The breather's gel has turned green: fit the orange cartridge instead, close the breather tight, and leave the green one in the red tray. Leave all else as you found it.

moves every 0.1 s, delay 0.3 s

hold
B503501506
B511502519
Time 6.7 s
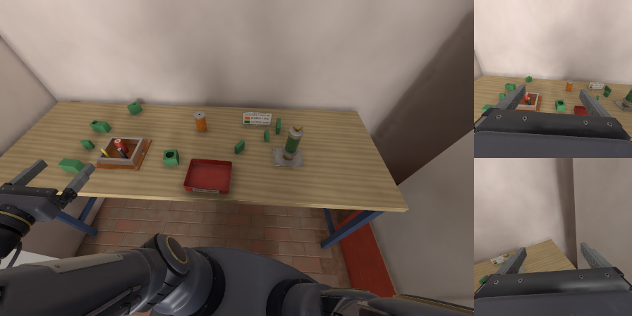C552 R617574277538513592592508461110e526533238 L397590317508515599600501492110e450532242

L500500501 B520503533
B521503535
B515502525
R500499498
hold
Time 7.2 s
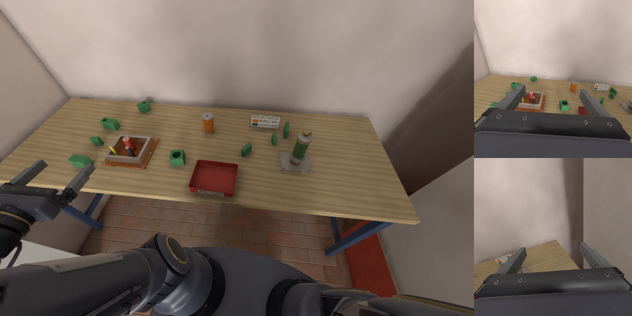C552 R617574277538513592592508461110e526533237 L397590317508515599600501492110e450532241

hold
hold
hold
R514500501496499500460
R529500500491499499460
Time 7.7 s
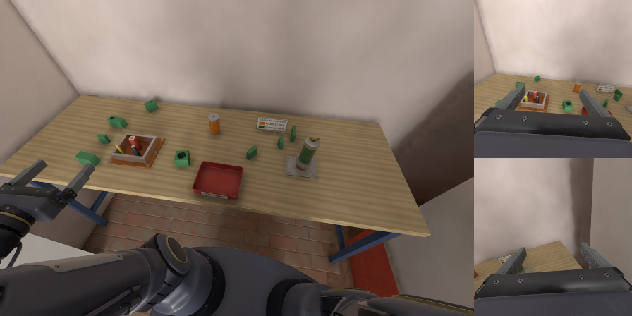C552 R617574277538513592592508461110e526533239 L397590317508515599600501492110e450532242

R543501500487498498460
R549502501484498498500
R549502504483498498460
R546501507483497496462
R541501511483496495500
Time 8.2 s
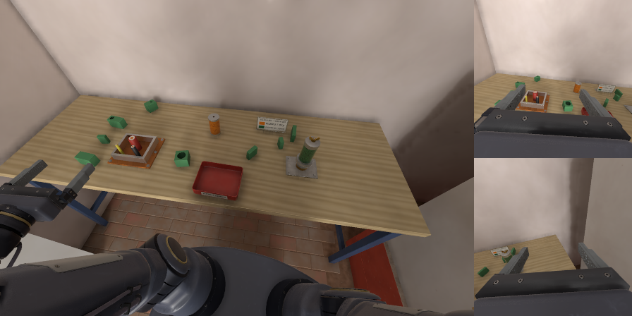C552 R630574277536526590593501463093e536530237 L397590317508515599600501492110e450532242

R534502516483495495500
R527502520483494495500
R523503523484493494500
R516504526485492494500
R510505528485492494500
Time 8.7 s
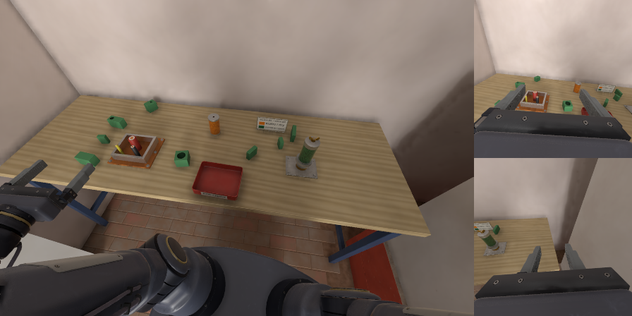C552 R652575283532551580595483473048e556529236 L397590317508515599600501492110e450532242

R503507531485491494500
R497509534485490494500
R492510536486490495500
R488511537486489495500
R484512538486488495500
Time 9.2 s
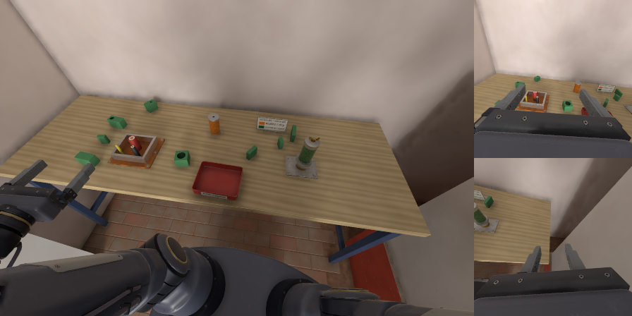C552 R658578297527567569595470493048e568530235 L397590317508515599600501492110e450532242

R482513537487489495500
R477514538487488495500
R473516537487487496500
R469516536488486496500
R466517534489487497500e529513513
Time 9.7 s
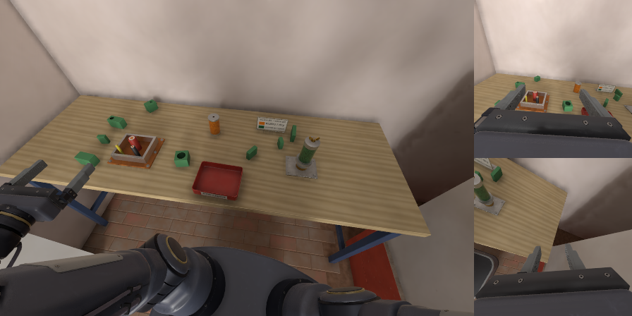C552 R651585319521582553590462524048e580533234 L397590317508515599600501492110e450532242

R463517533489487498500
R463518533489486498500
R462518534490486497500
R461518533490486498500
R460517531490486499500
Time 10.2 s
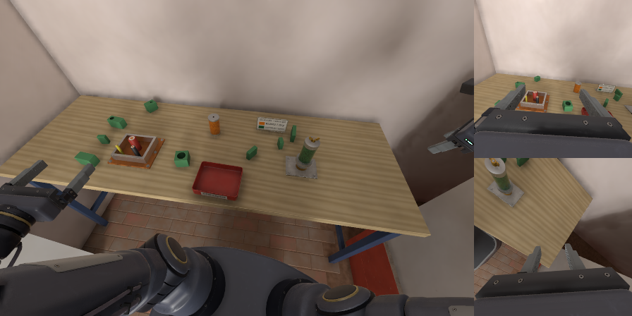C552 R633594338514591538578466553048e595540241 L397590317508515599600501492110e450532242

R460517529491486499500
R458516528491485500500e506519541
R455516527491484500500e502520543
R455517526492484501500e497519543
R455516524492485501500e492518542
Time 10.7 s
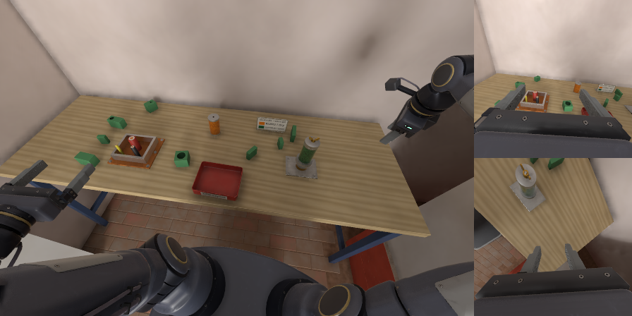C552 R612604355509597524560476576048e604548261 L397590317508515599600501492110e450532241

R454516524492485501500
R456515524492485501500
R457515523492485502500
R460515521493486501500
R473516514496491500500
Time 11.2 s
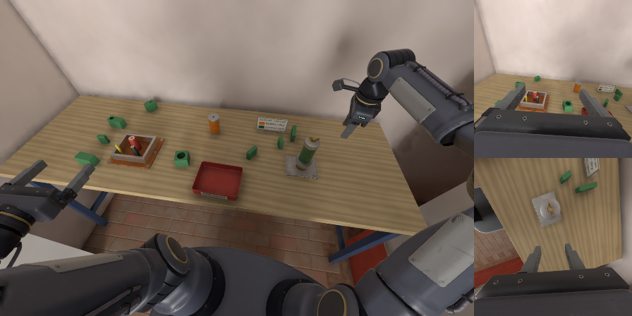C552 R588613369502600509535490593048e601559284 L397590317508515599600501492110e450532241

R486517506498495500500
R495511502
R499503500
hold
hold
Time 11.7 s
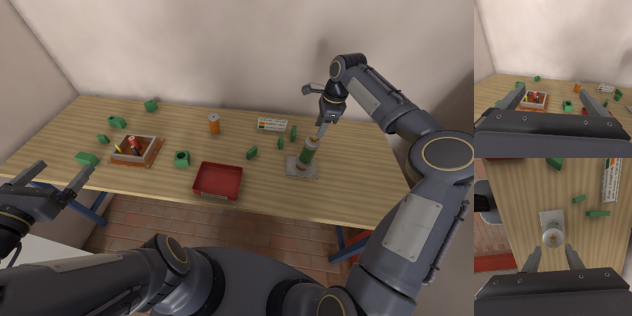C552 R573622377500600500518500598048e591567301 L397590317508515599600501492110e450532241

hold
hold
R500498498
Re503503501
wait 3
R501508499500499500500
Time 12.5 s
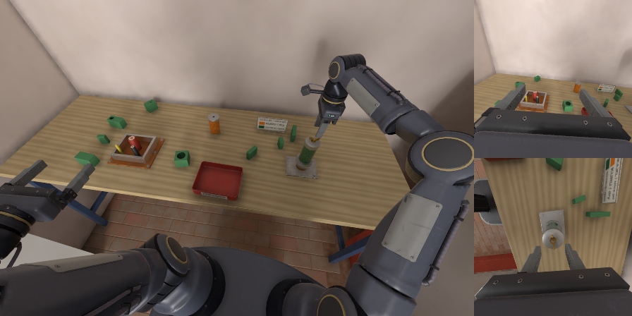C552 R573622377500600500518500598048e592568301 L397590317508515599600501492110e450532241

R501517500500498500500
R501521500500498500500
R500519500
R500517499500499501500
R500513499
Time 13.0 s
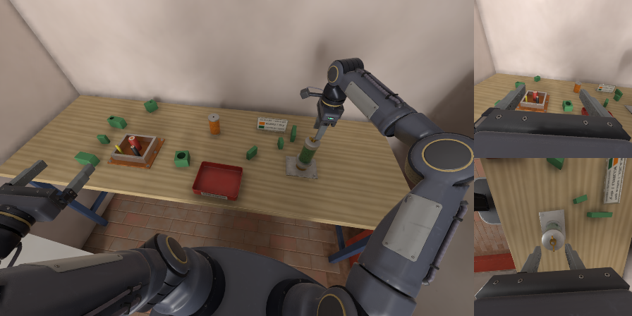C552 R573625377500600500517500599048e593570301 L397590317508515599600501492110e450532241

R500507499
hold
hold
hold
R501499499500500500460
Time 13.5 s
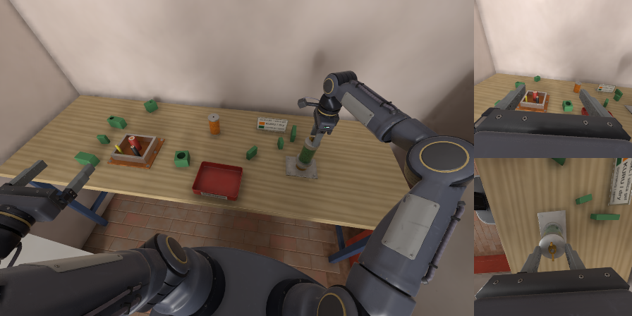C552 R573634377499600500515500599048e594572302 L397590317508515599600501492110e450532241

R501499499500500500460
R500499498500500500460
hold
R500499499500500500460
hold
hold
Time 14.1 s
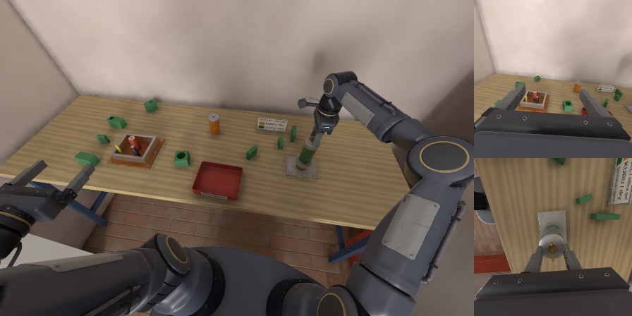C552 R573634377499600500515500599033e595572302 L397590317508515599600501492110e450532241

hold
R500499500501489499500
R500499500501468500500
R500500500500453500500e504508502
R500500500500447500500
R500501500500447500500
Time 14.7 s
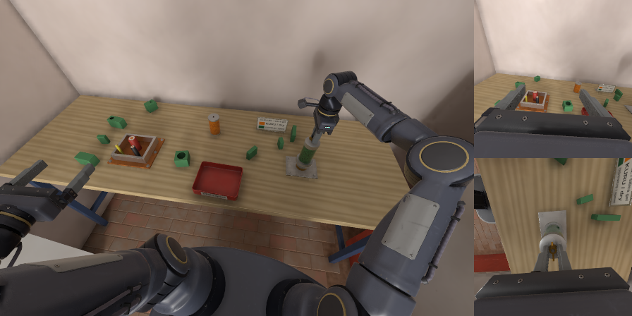C552 R573634377500600500510501600016e594572302 L397590317508515599600501492110e450532241

R500501500501448501500e505508502
R500501500501460501500
R500501500500479500500
R500501500500493500500
hold
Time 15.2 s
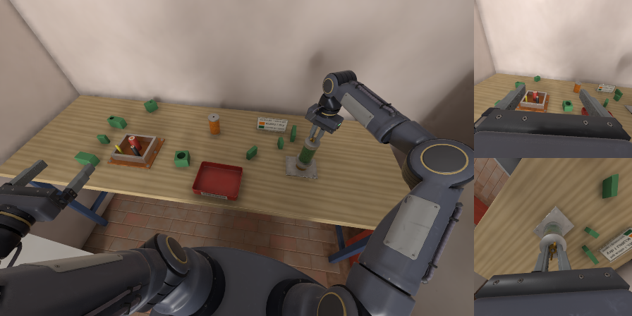C552 R573633377500600499434501575015e596575303 L397590317508515599600501492110e450532241

hold
R500500500501500500533 L500499499500500500475
R501500499
R503500498
R506499494
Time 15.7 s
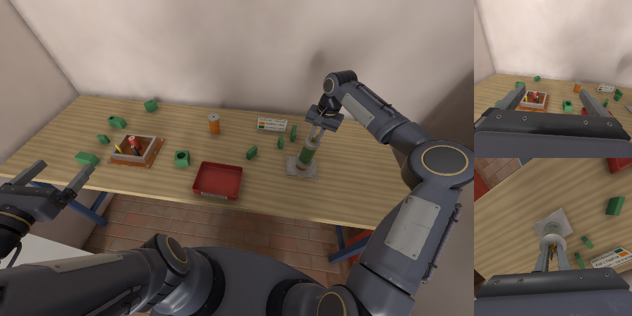C552 R573633377500600499416500554015e597576303 L397590317508515599600501492110e450532241

R505499485500503500500
R501498477500507500500
R506499477500508500500e514491482
R515499482500508500500e514495484
R520499494499508500500e508501493
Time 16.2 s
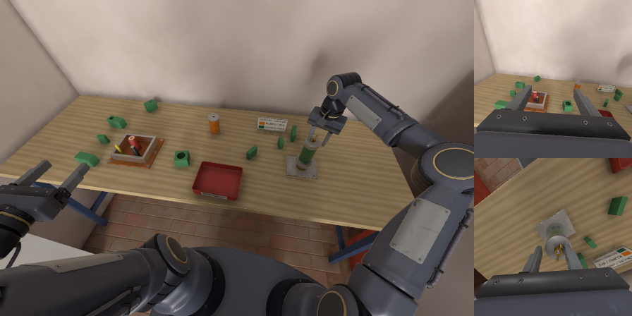C552 R575633373500600500418500557048e599574300 L397590317508515599600501492085e450532241

R520500506499509499500
R517500517500509499500
R509500520500509499500
R495499518500509500500
R482500513501508500500
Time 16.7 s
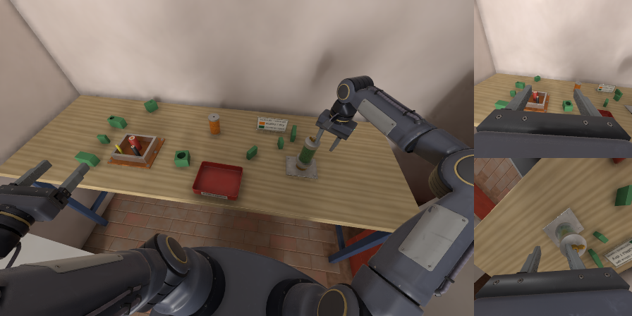C552 R581633369499600499426500567049e604572295 L397590317508515599600501492085e451532241

R478499502501508500500
R478499490501508500500
R482499482500508500500e505491490
R487499476500508500500e509491486 L498500500
R500499478500508500500 L493499510498503502500
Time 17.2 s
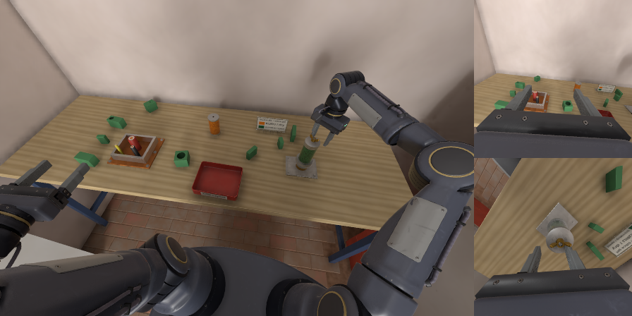C552 R578633376500600499437500578048e598574300 L397590317508515599600501492085e450532241

R515499482499508500500 L487498522496506505500
R520499492499508500500 L482497535494508507500
R523499504500509499500 L481496543493509508500
R518500514500509500500 L487495548492510509500
R509500519500509500500 L493495551492510508500
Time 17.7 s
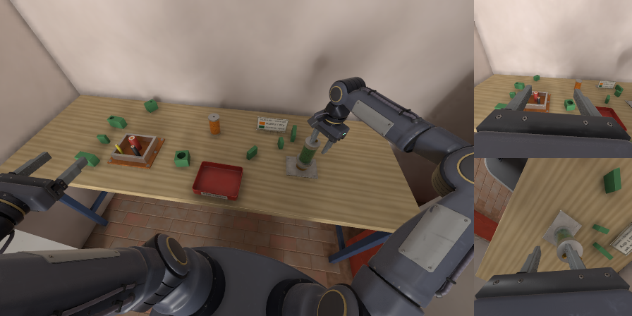C552 R575632366499600500450500587049e603569294 L393590324513520597599505486085e446531245

R495500519500509500500 L503494550493509506500
R483500514500509499500 L511494552493509505500
R477499504501508499500 L519495549494508505500
R476499494501507500500 L525497543495508504500
R480498484500508501500e503493493 L534500538495507503500
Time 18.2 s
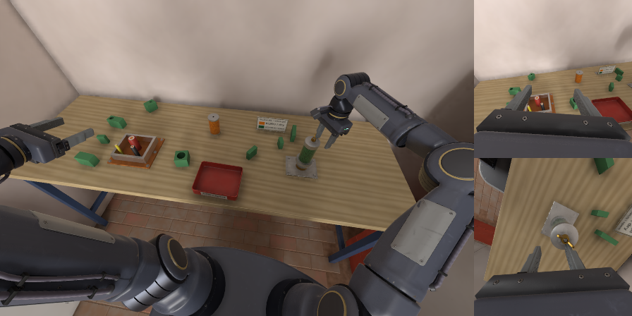C552 R579633374500600499465501594048e600572298 L390587350527536589593514466085e433531258

R488498478500508501500e508492488 L541504533495506502500
R503499479500508500500 L547506527496506502500
R514499483500508500500 L550508522496506502500
R521499491499508500500 L549508519496505502500
R527500500499509499500 L550509520496505502500
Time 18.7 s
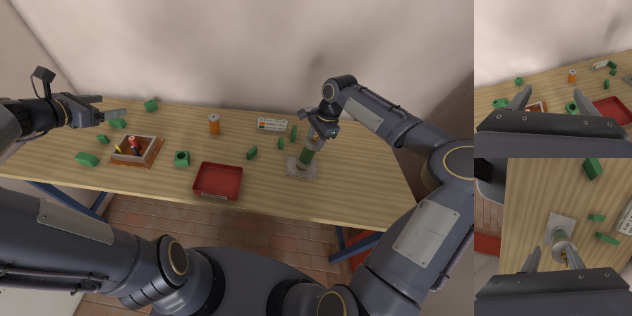C552 R570632368500600500479500598049e599569296 L407588372536547581586516452085e429532265

R519500511500509500500 L552510519497505502500
R508500519500509500500 L551511516497505502500
R493499518500509499500 L552513511496506501500
R483499514501508499500 L551515506496505501500
R476499506501507500500 L551516499497505501500
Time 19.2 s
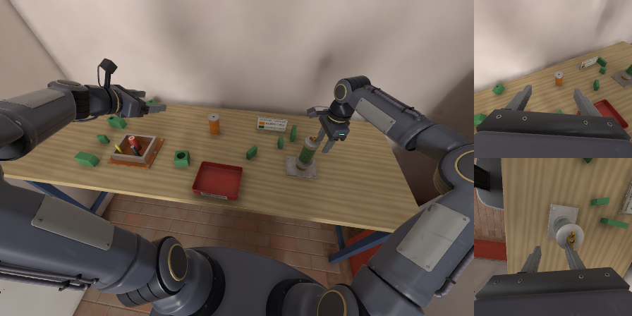C552 R578632369499600499494501600047e601568293 L434594384542553573581515443085e427533269

R473499499501508500500e492500506 L553517494497505501500
R479499488500508500500 L550518492497505501500
R487499479500508500500 L552519492496505501500
R503499480500508500500 L551518491496505501500
R513499483500508501500 L553518490497505501500
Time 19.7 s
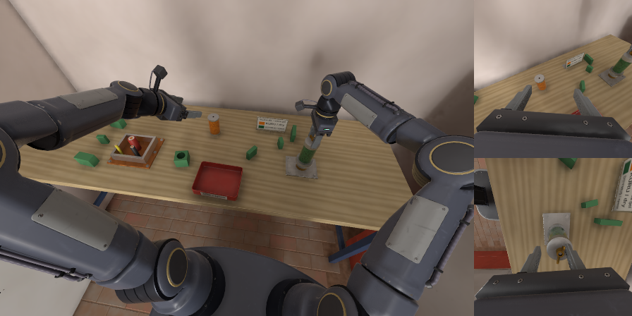C552 R569632373500600500510500600049e595569299 L462603385547559565574513434085e427534275

R522499491500508500500 L552518489497505501500
R526499498500509499500 L553518488497506501500
R519499510500509500500 L551517485496506501500
R512499520500509500500 L550517482496505500500
R496500522500508499500 L549517481496505500500
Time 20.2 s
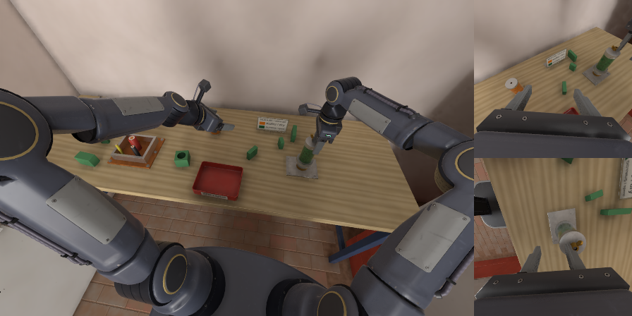C552 R573632366500600500524500597048e599565293 L490613381552564556568509427085e430535285

R482499515500508499500e487508517 L548516478497506501500
R476499507501508500500e489504512 L547515476497506501500
R476499503501507500500e490501508 L547515475496505500500
R488499504501505500500 L547516476496505500500
R505499506 L542514479497505501500
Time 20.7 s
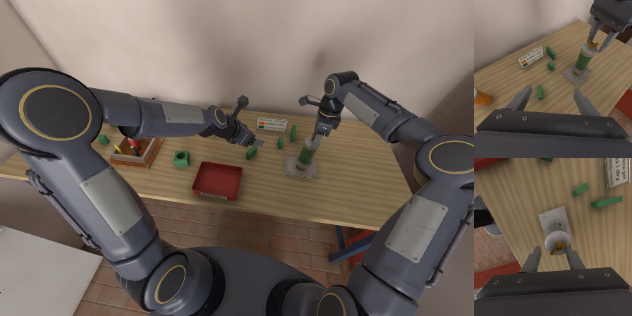C552 R572632374500600499539501592048e594569299 L516623371556569546560505420085e440536295

R516500505 L535511482498505501500
R517501502 L525507487498503500500
R510500500 L512503493
R503500500
L499499499
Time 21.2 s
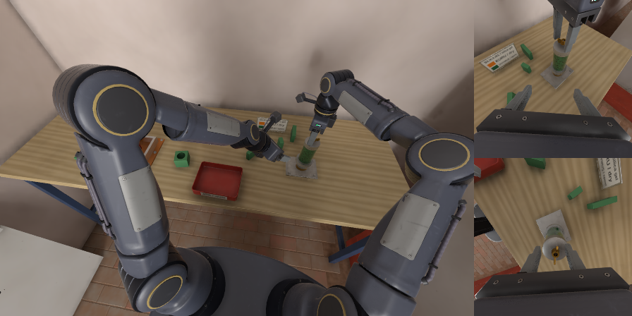C552 R571632377500600500544500590048e592570301 L538631360559572537552501415085e456537300

R499499499
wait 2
L499499499
R498499499
L499498499
R499499499
L499499499
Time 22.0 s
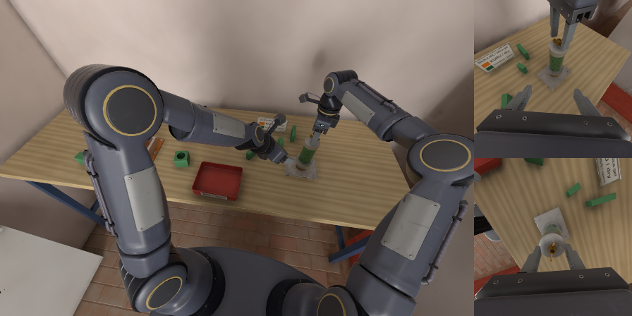C552 R573633377500600500544500590048e593570301 L540631359559572536552500415085e459537301

hold
R499499499500500500460
R499499499500500500460
R499499499500500500460
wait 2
R500499499500500500461
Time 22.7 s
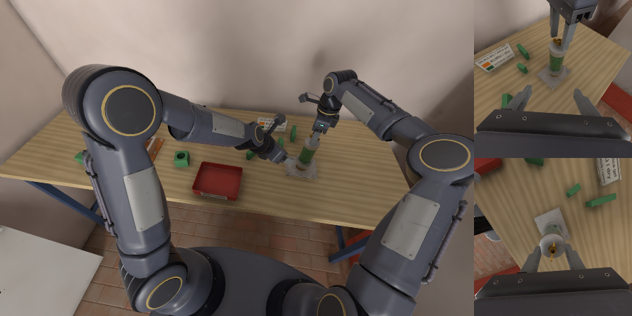C552 R573633377500600500544500590048e593570301 L540631359559572536552500415085e459537301

hold
hold
R500499500500489500500
R500499500500469500500
R500499500501455500500e505508502
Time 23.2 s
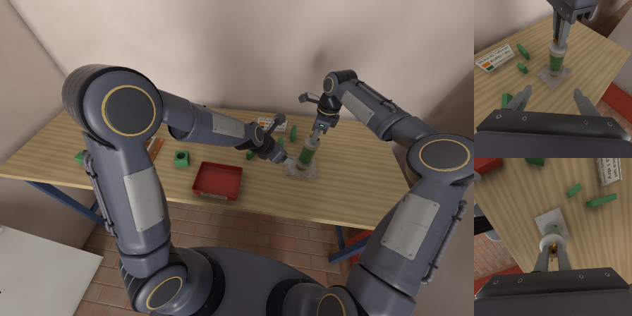C552 R573633377500600500544501590016e593570301 L540631359559572536552500415085e459537301

R500499500501449500500
R500498500501449500500
R500498500500449500500
R500498500500449500500e504509502
R500498500501448500500
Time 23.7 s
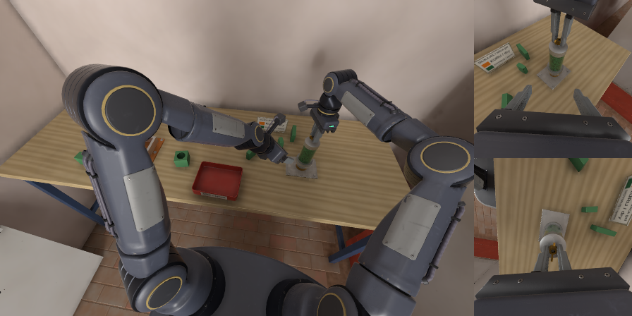C552 R573632377500600499478500598016e594572302 L540631359559572536552500415085e459537301

R500498500501459500500
R500498500501480500500
hold
hold
R500496500
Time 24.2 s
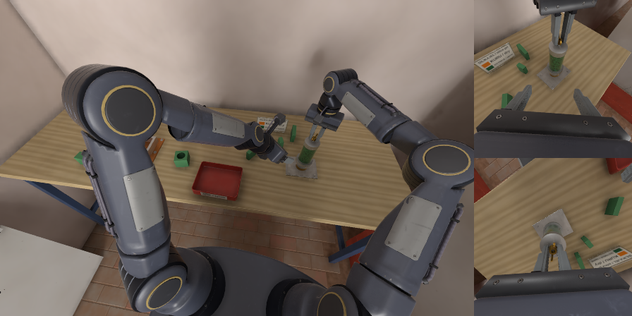C552 R573632377500600499414500551016e596575302 L540631359559572536552500415085e459537301

R500492500500500500500
R500487500
R501484498 L501499500
R509482491 L510496504500501500500
R519482483501501499500e514491483 L520492509499502501500
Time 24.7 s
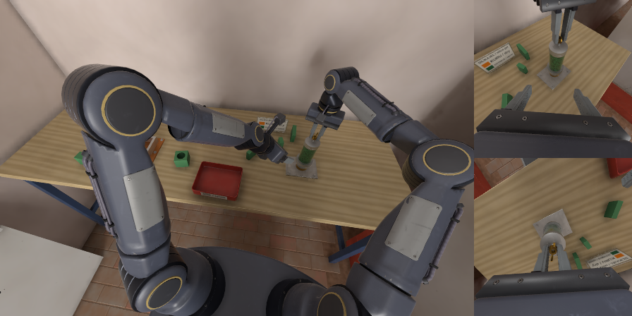C552 R573631377500600499413500550016e596575302 L540631359559572536552500415085e459537301

R529483478505502498500e523486470 L531489515499502502500
R534487476510503496500e526481459 L538487519499502503500
R533492477513504494500e523479454 L541487520499502502500
R529496479514504493500e518480454 L540490520499502502500
R528497481515504493500 L535503519
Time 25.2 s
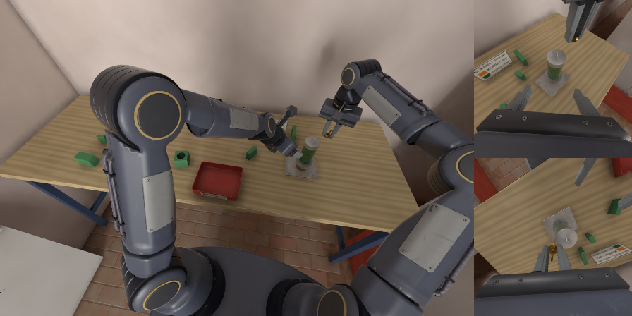C552 R580622371501600503414500551016e601569294 L548628363559573534550500414085e467538301

R528497482515504494500 L528516516
R528497481515504493500 L521521512500500500500
R528497481515505493500 L515519508
R527496481515505493500 L511515506
R527496481514504493500e491482462 L509513505
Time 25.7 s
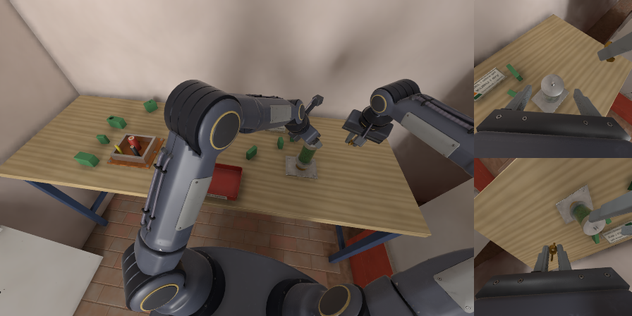C552 R599620360515594531418495557016e609557269 L569629375557576531548500412085e486546305

R523497483512503494500e490486470 L505508503
R516497488509503496500
R508498493505502498500
hold
hold
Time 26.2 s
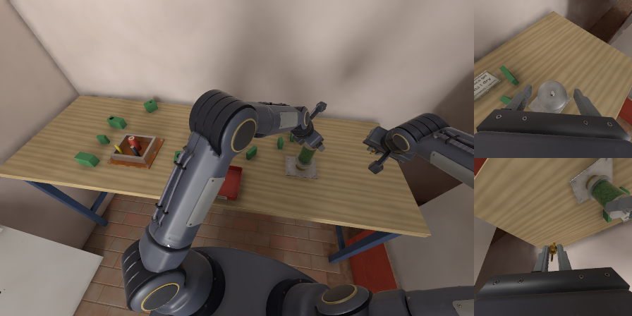C552 R612619351528582550421490561016e605547248 L574636378557576531548500412085e492553310

hold
hold
hold
L498498499
hold
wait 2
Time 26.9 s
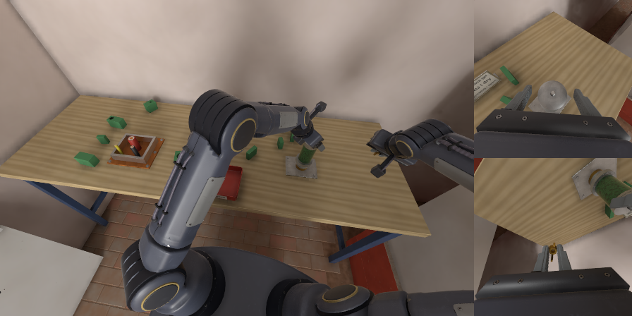C552 R614619350530579553422488562016e603546245 L574636378557576531548500412085e492553310

L499499499500500500468
hold
hold
hold
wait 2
L498494499
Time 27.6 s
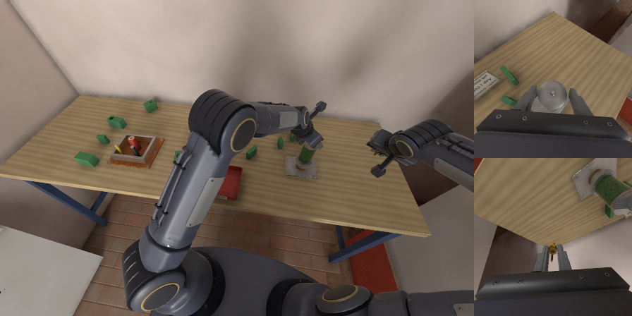C552 R614619350530579553422488562016e603546245 L574636377557576531548500412059e492553310

L498484499
L497475498e493492495
L495473494e491489493
L487481486e486485489
L477493473500501500500e479481486
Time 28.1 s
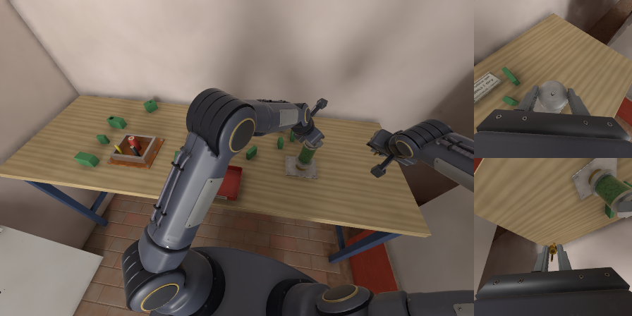C552 R614619350530579553422488562016e603546245 L574632377557576531548500412058e492552309

L469504465e473480486
R499498499501500499500 L467508463500501500500e472482487
L470516465e476488493
L473527469500501500500e481496503
L481537478
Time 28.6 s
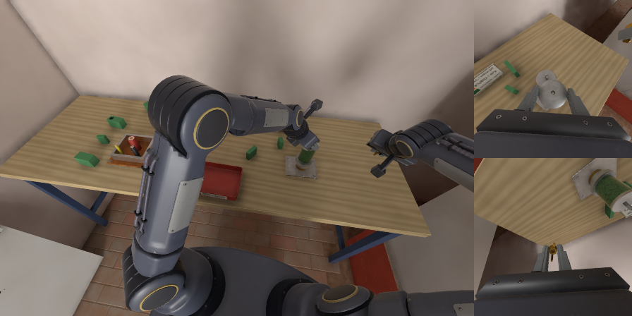C552 R614618350530579553422488562016e603546245 L564627366557576531547500412058e482543303

L488545487
L493549493
L496549496
R498499499 L496548497
L497546497
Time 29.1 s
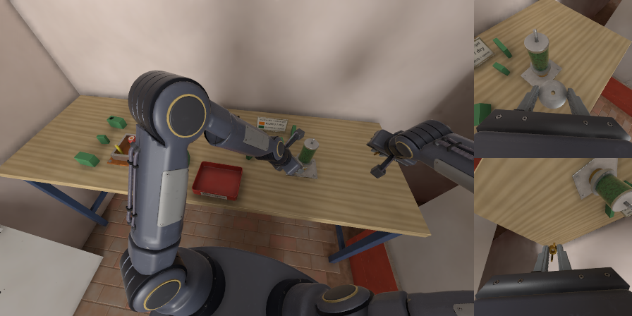C552 R614618350531579553422488562016e603545245 L554643354558576531546501411058e474542307

L497542497
L498533498
L498522499
L499516499
L499509499
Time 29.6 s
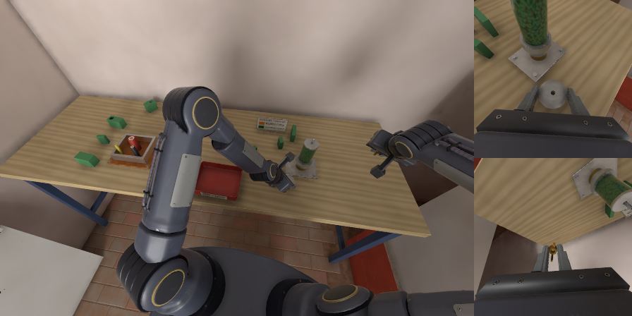C552 R614619350531579553422488562016e603545245 L552671352558576530546500411058e476559326

L499503499
L499500499
hold
hold
L499500499500500500538
hold
